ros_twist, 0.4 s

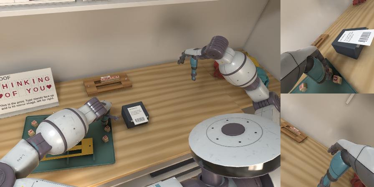R 720 -282 245, 0 0 -100, 100 0 0, 119, tips 21 -14 152, 30 130 154, 6 130 155. L 674 201 37, 0 0 -100, -87 49 0, 3, tips 21 -41 153, 24 -75 155, 9 -54 85. Base. Camera -13 418 1018, 60 -35 -72, -39 -91 12

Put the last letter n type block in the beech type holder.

right_twist: {linear: {x: 0.000, y: 0.000, z: 0.000}, angular: {x: 0.00, y: 0.00, z: 0.00}}
right_gripper: {position: 0.119}
right_thumb: {thumb_x: 0.000, thumb_y: 0.000, thumb_z: 0.000}
right_index: {index_x: 0.000, index_y: 0.000, index_z: 0.000}
right_middle: {middle_x: 0.000, middle_y: 0.000, middle_z: 0.000}
left_twist: {linear: {x: 0.027, y: -0.007, z: 0.100}, angular: {x: 0.00, y: 0.01, z: 0.03}}
left_gripper: {position: 0.000}
left_thumb: {thumb_x: 0.000, thumb_y: 0.000, thumb_z: 0.000}
left_index: {index_x: 0.000, index_y: 0.000, index_z: 0.000}
left_middle: {middle_x: 0.000, middle_y: 0.000, middle_z: -0.011}
cmd_vel: {linear: {x: 0.000, y: 0.000}, angular: {z: 0.000}}
